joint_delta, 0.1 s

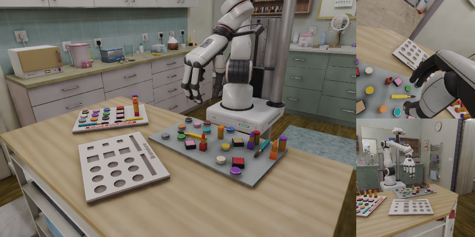R joints -23 -17 124 -49 59 44, 503 104 172, 0 -1 -100, 94 -35 0, 50, tips 22 24 177, 34 95 178, 9 96 178, -14 57 94, -30 55 84. Torso joints 423. Base. Camera 1120 524 421, -69 -60 -40, -65 76 -3

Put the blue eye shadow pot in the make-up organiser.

R425508530433550641488t500512500i500498500m500498500r500500500l500500500 B500500500
